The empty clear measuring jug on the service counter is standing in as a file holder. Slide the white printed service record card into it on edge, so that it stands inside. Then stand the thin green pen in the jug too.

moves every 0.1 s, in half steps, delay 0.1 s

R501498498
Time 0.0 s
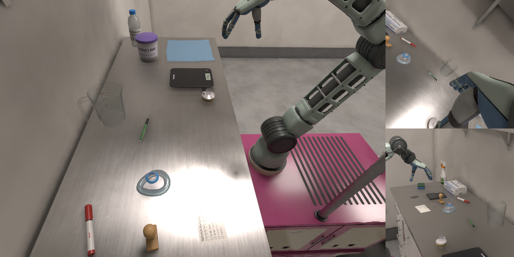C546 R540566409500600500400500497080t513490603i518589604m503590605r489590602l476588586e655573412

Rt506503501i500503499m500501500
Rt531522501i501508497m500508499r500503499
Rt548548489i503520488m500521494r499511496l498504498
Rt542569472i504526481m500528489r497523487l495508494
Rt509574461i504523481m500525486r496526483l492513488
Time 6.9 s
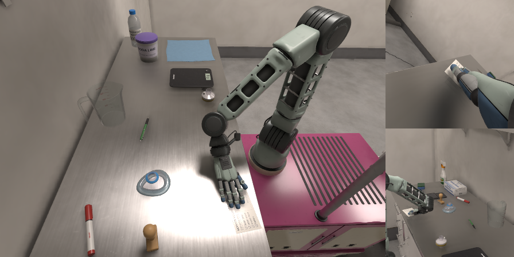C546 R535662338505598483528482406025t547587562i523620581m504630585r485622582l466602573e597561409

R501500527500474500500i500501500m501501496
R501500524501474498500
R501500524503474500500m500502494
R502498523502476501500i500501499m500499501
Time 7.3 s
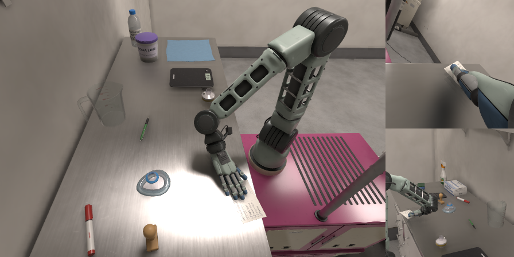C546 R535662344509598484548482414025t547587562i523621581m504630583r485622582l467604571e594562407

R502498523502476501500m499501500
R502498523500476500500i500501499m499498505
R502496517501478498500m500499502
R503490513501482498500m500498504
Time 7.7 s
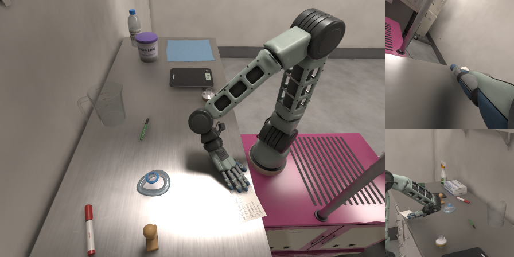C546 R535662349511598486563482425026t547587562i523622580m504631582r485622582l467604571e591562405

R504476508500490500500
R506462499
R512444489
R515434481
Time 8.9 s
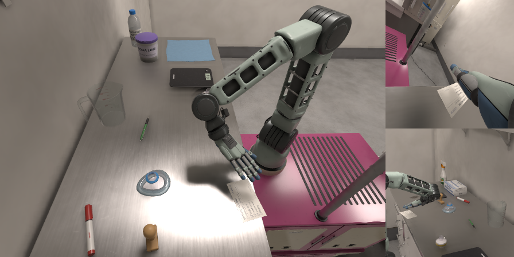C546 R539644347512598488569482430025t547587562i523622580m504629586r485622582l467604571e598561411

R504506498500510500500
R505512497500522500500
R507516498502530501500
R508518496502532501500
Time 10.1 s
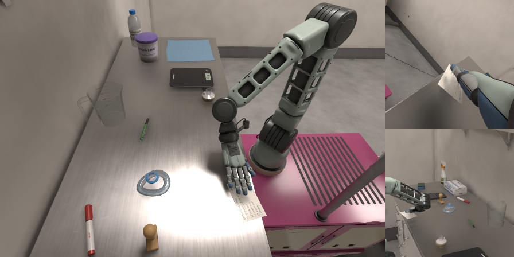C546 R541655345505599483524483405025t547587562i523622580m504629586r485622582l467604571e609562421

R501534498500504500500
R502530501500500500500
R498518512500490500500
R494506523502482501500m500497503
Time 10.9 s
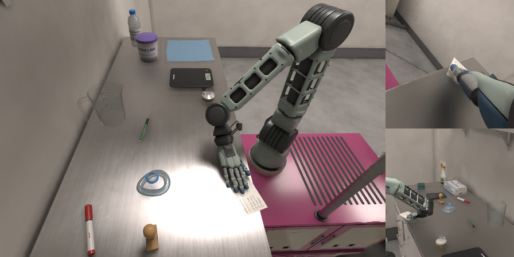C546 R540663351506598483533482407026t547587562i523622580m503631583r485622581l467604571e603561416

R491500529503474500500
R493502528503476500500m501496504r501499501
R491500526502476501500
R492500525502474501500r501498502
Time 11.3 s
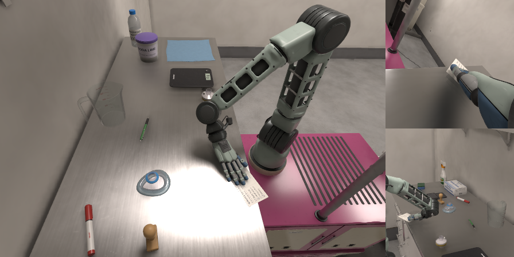C546 R538663357509598484549482415027t547587562i523622580m503631583r485623581l467604571e598561412

R494502526503474500500m501494506
R494502526503476500500m501494507r501499500
R495502522503480500500m501494507
R496502515504484501500m501494507r501500499
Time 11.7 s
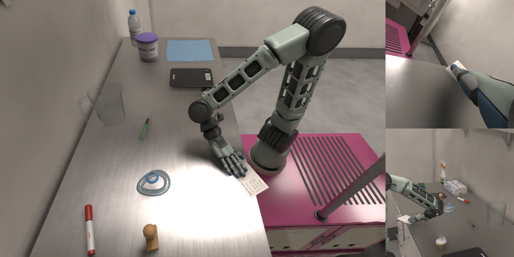C546 R536663362512598485564481425026t547587562i523622580m504630584r485621583l467604571e593562408

R498502509504490501500m501495506
hold
R502502501503498503500r500500498
Rm500495506r500500498
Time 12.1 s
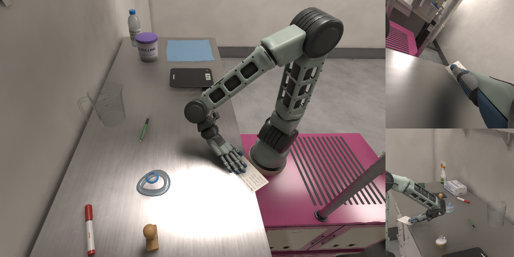C546 R535663364513598486569481430026t547587562i523622580m504630584r485621583l467604571e591562407

R502500501r500501497
R502488501m501494506r500502496
R503474500m501495506r500503495
R505464497m501496504r500503496
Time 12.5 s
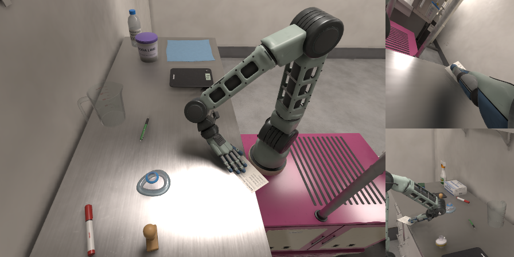C546 R535662364513598487569481430025t547587562i523622580m504628587r485621583l467604571e592562407

R506458492m500501499r500501498
R510448488m499503496
R514440483m499504495
R514446486
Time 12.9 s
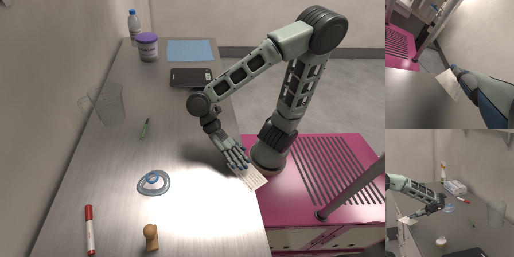C546 R536654363512598488570483430024t547587562i523622580m504625590r485621583l467604571e597561411

R512458489
R507478495
hold
R501498498
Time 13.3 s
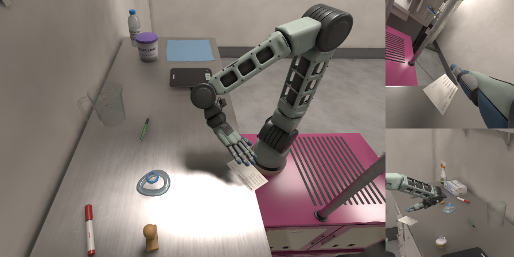C546 R538644361512599488570483430025t547587562i523622580m503629585r486620584l467604571e602561415

hold
hold
hold
Rt503498501i500498502r500501499l500501498
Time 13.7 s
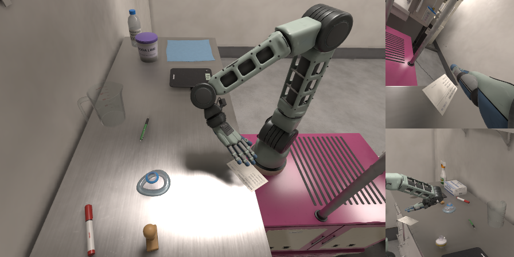C546 R538644360512598488570483430025t547587562i523622580m503629585r486620584l467604571e602561415

Rt516484509i499492509m501495505r500496504l500499500
Rt518460525i498483516m501482514r502460518l501483513
Rt499437536i498476518m501473517r504424503l509449513
Rt463424533i498477515m501468513r505425470l515433487
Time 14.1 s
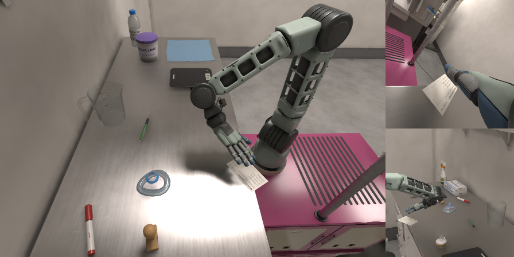C546 R538644360512598488570483430033t561572572i522614589m504622592r486609594l467599576e602561415

Rt451439518i499484509r505457455l511451467
Rt465464503l509482469
Rt485484498l504498487
Rt492494498r500500496l502500495
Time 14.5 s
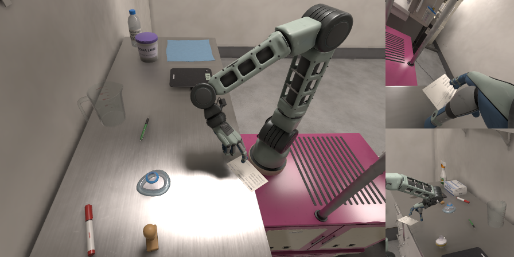C546 R538644360512598488570483430080t521495605i520590604m505591605r492534559l481533556e602561415

R508496494505500504500t495509500i500488501m500491500l501500496
R519494480513502513500t496515501i500485501m500487500
R528490469521502522500t499514500i500487500m500487500
R533488463525500526500t499512500i500489500m500487500
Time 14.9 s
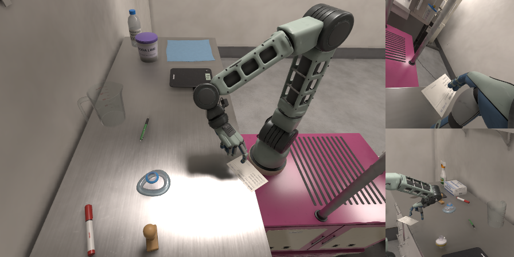C546 R540644359508599492570489429068t513499605i520579605m505582605r492534555l482532550e604561416

R535488461526502524500t500506500i500494500m500493500
R536488460525502526500t500504500i500495500m500495500
R536490460527502527500t500504500i500499500m500499500
R536490460527502527500t501512499i500495500m500496500r500500499l500501499
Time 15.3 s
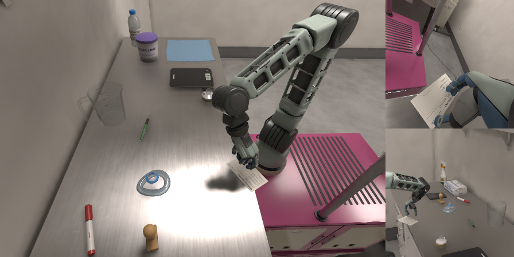C546 R546642351489599512569516429047t513510604i520569605m505571605r492534555l482532550e611562422

R536490460528500526500t500503500i500498500m500498500r500499500l500501500
R536490460526500524500t500497500i500501500m500498500r500500501
R536492460525502526500i500502500r500500501l500500501
R535494464525502526500
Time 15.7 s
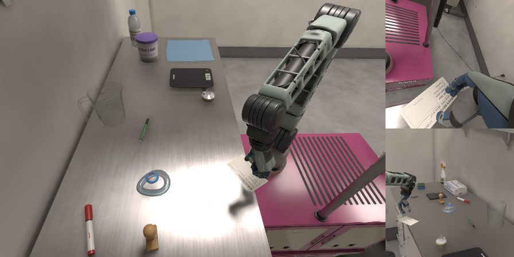C546 R553639343470590532562544435040t513515604i520566605m505568605r492534555l482533550e612562421

R532498467528502526500
R533506470528502526500
R530514476528500526500
R528518482528500526500
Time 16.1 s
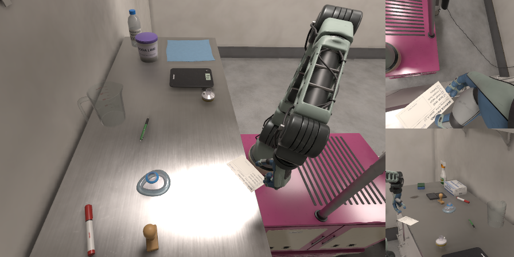C546 R559639337456576548552565444044t513511604i520568605m505568605r492534556l482533550e610561415

R525522482528502526500
R524522483526502524500
R526524485526502524500
R526524485528502526500
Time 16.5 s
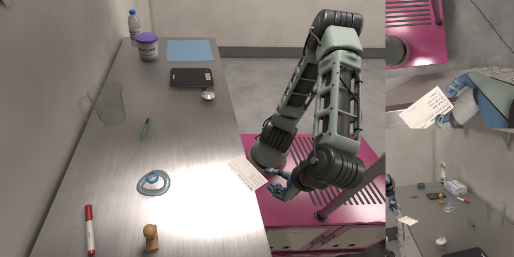C546 R564642333444554562537584460044t513511604i520568605m505568605r492534556l482533550e604561406

R523526488528500526500
R516530493528500526500
R507532498526502524500
R502534501528502523500
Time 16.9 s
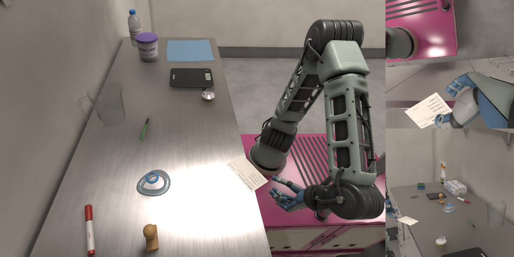C546 R568648330435525572517597481044t513511604i520568605m505568605r492534556l482533550e598563392

R498532506523502519500
R498526506517500514500e490512455
R499516504511500509500
R502506501505500504500
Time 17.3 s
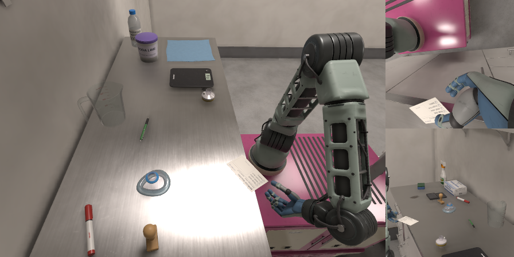C546 R568654331434503575502600498044t513511604i520568605m505568605r492534556l482533550e593566379

hold
hold
hold
R489498514t500505500i500496500m500496500
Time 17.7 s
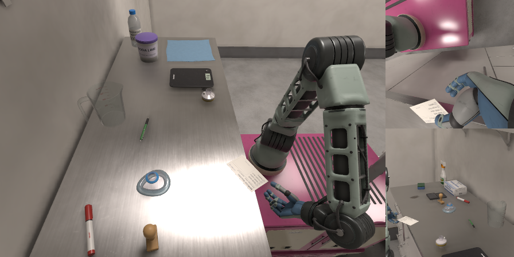C546 R568655331434500575500600500044t513511604i520568605m505568605r492534556l482533550e593567377

R474498528i500495500m500495500
R472498531t500505500i500495500m500495500
R474498525t500504500i500495500m500495500
R486498514500502500500t500504500i500495500m500496500
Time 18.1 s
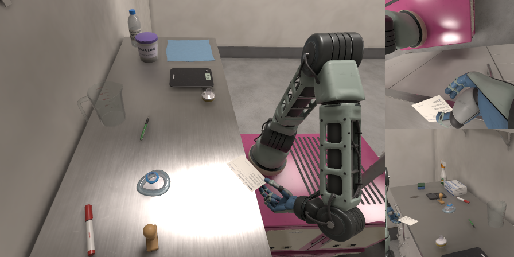C546 R563655336434500575500600500035t513515604i520563605m505563605r492534556l482533550e593565381

Rt500504500i500495500m500495500
R502500501t500504500i500495500m500496500
Rt500504500i500495500m500496500
Rt500504500i500495500m500495500
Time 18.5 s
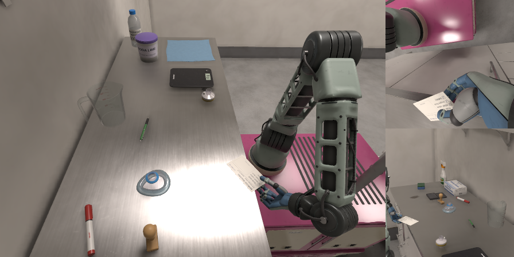C546 R561655337435500576500600500026t513519604i520558605m505558605r492534556l482533550e593565382

Rt500504500i500495500
Rt500504500i500495500m500495500
Rt500504500i500495500m500495500
Rt500505500i500495500m500495500
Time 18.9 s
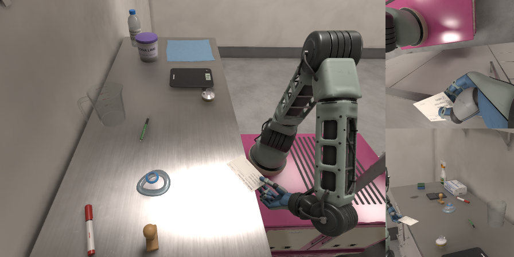C546 R561655338435500576500600500014t513525605i520551605m505552605r492534556l482533550e593565382

Rt500505500i500495500m500495500
Rt500505500i500494500m500495500
Rt500505500m500495500
Rt499505500m500496500
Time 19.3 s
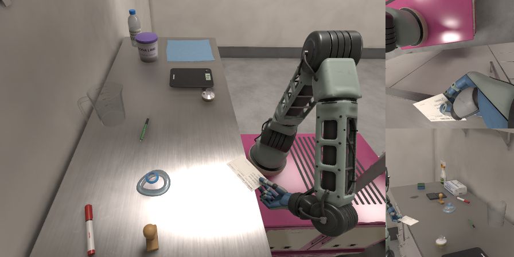C546 R561655338435500576500600500002t513530605i520545606m505546605r492534556l482533550e593565382

R502494501
R502472501t500505498i499495498m500498498r500500499l500500499
R502448501t501510496i498493497m500496497r500500498l500500498
R502446501t502514494i498492497m500494496r500500497l501500498
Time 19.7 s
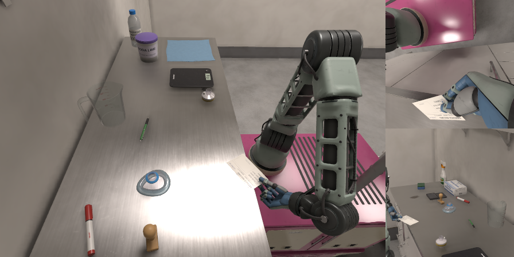C546 R561654338435500576500600500000t512532605i520543606m505543606r492534556l482533550e594565384

R502456501i498494498l501500498
R501474498i498493497m499494497r500500498l501500498
Rr500500498
Rr500500498l500500498
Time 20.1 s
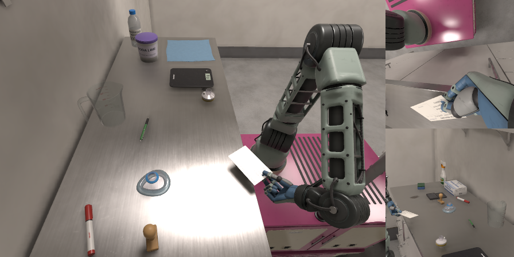C546 R561644338435500576501600500000t513533604i520541605m506543605r492534553l482533548e596563389

hold
R497494503i497494498r500500498l500500498
R482476509493510499500
R465456518486520499500r500500498l500501498
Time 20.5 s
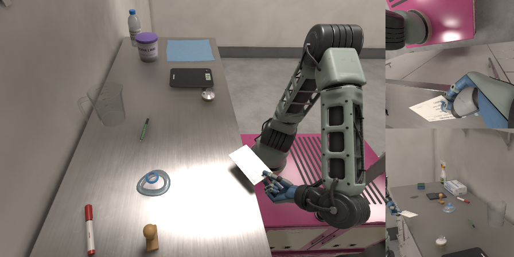C546 R561643338435500576500600500000t513533604i521541605m505543605r492534550l482533545e596563389

R451442525483526496500
R446436525481530495500
R444434527478530495500t503513495r500501499l500501499
R444434527478530495500
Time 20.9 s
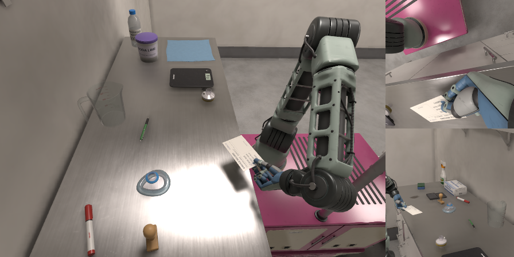C546 R552632342450512586502599487000t513533604i520541605m505543605r492534549l482534544e598562397

R443432528481530495500
R443434528481530495500
R440434528480532496500r499501499
R442436530480532499500
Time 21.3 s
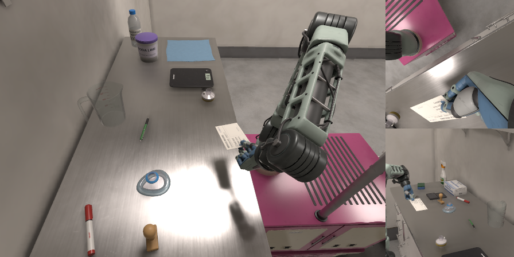C546 R540619349472528592502596471000t513533604i520541605m505543605r492534548l482535543e599562402

R442442530480530502500
R439444533480530502500
R439450533481530505500
R438454532482530509500
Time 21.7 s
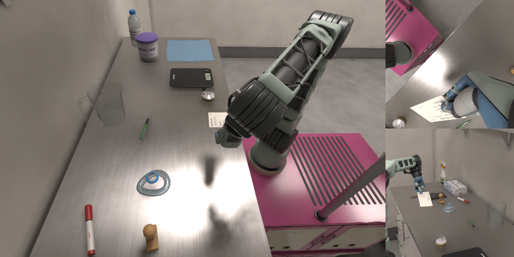C546 R529608354491541591494591458000t513533604i520541605m505543605r491535547l482535543e596562403

R439460533483530512500
R439468533483530514500
R439472533484530516500
R442476533486528517500
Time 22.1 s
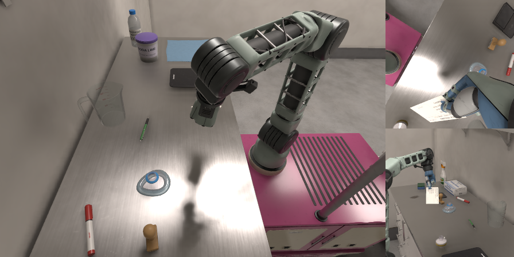C546 R514598362510555583475582448000t513533604i520541605m505543605r491535547l482535543e593562402

R445480532486528520500
R445484532488528521500
R443488531489528522500
R446488531491528524500
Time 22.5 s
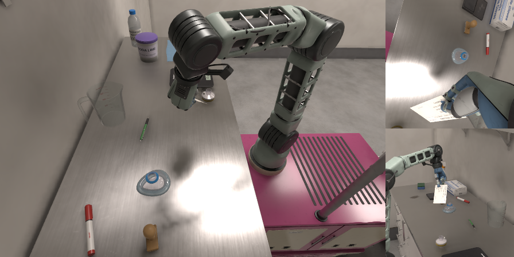C546 R501594369519566573452571448000t513533604i520541605m505543605r491535547l482535543e589562402

R445486532490528525500
R445488532488528524500
R446488531489528522500
R447488529489526522500
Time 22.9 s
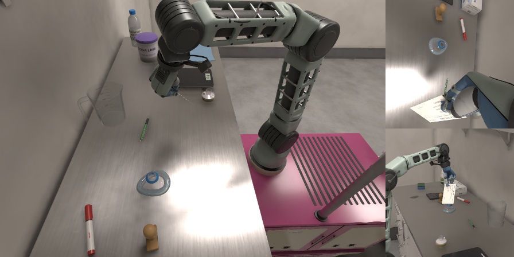C546 R488592375522575563430557456000t513533604i520541605m505543605r491535547l482535543e587563402

R446488531488526524500
R448488532489528522500
R448488532489528522500
R448488532489526522500
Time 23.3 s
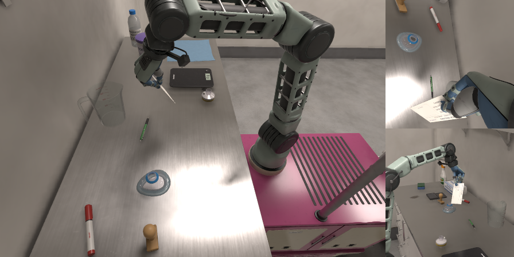C546 R477591381521582553416543466000t513533604i520541605m505543605r491535547l482535543e583563402

R448490532489528522500
R449488530489528522500
R449488530488528524500
R447488529488526524500
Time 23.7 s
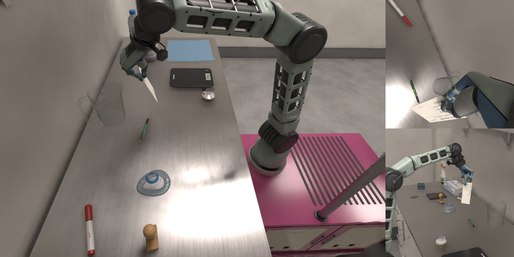C546 R464589388516590540404523485000t513533604i520541605m505543605r491535547l482535543e578564402

R446488531489528522500
R448490532489528522500
R449490530491528524500t503514494r500501500
R449488530491528524500
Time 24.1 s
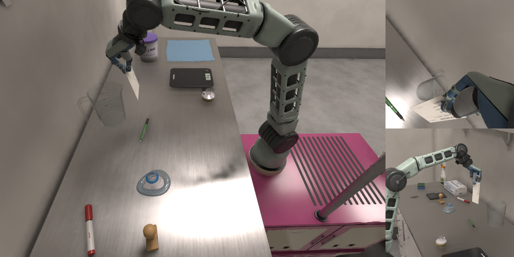C546 R451587395507595530400506505000t513533604i520541605m505543605r491535547l482535543e573566401

R446488531488528524500e470510486
R449490530488528524500
R451490527489526522500
R456490528491524521500
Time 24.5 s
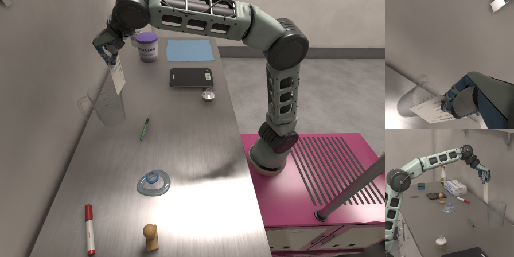C546 R439585401496598521404490527000t513533604i520541605m505543605r491536547l482535543e567568398

R464490522492520516500
R476492514495514512500
R489496507
R499498502500502503500
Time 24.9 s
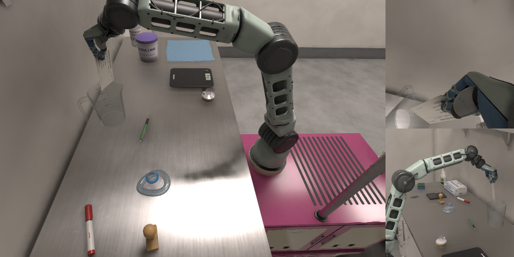C546 R430584406487598517411481541000t513533604i520541605m505543605r491536547l482535543e561570397

R503496500
hold
hold
hold
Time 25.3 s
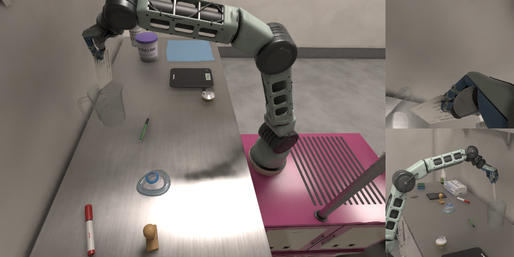C546 R429583406486598517412480542000t513533604i520541605m505543605r491536547l482535543e561570397

hold
hold
hold
R501528498498500499500
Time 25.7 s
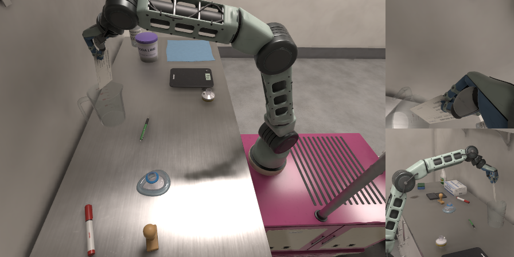C546 R429583406486598517412480542000t513533604i520541605m505543605r491536547l482535543e561570397

R497558497
R494576498501500498500
R493582499501500498500
R494586498500500497500
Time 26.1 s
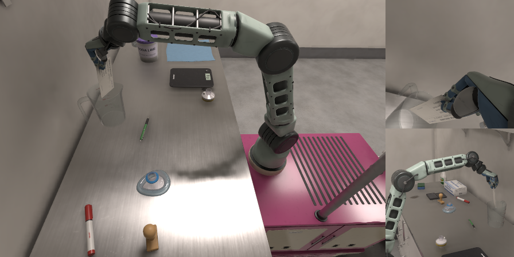C546 R428594406487598517411481542000t513533604i520541605m505543605r491536547l482535543e562570396

R497584497500498497500
R500578497501498496500
R501564498
R501548498
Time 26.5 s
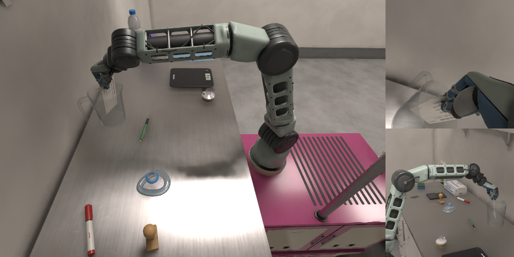C546 R427613406489598517411483541000t513533604i520541605m505543605r491536547l482535543e561570395

R503534500498502499500
R502526501
R502524501
R503514500t504514495
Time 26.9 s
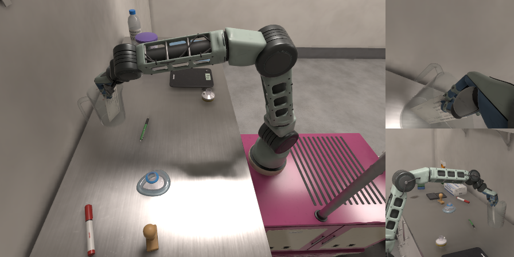C546 R427622405490598516411484542000t513533604i520541605m505543605r491536547l482535543e560571394

hold
hold
R503496500
Rt503511496i498495498m500495498
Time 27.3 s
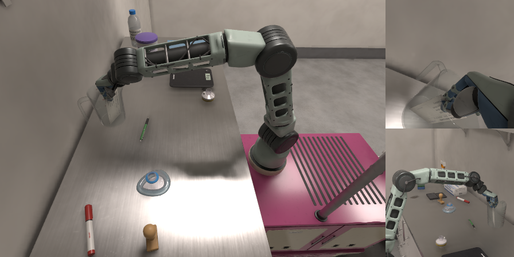C546 R427624406490598517411484542000t513533604i520541605m505543605r491536547l482535543e560571394

Rt501504499i499498499m500498499
Rt500499500i500501500m500501500
Rt500498500i500503501m500502500
Rt501498500i501507502m500504500
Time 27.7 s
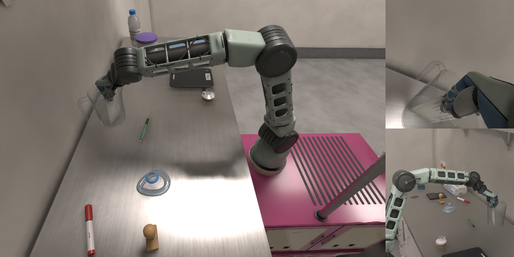C546 R427624406491598517411484542000t513531605i520540605m505543605r491536547l482535543e560571394

Rt501497500i501508502m500504500
Rt500495500i500511501m500506500r500500501l501498502
Ri500510500r500498505l501498503
Rt499496500m500503500r500499504l500499504
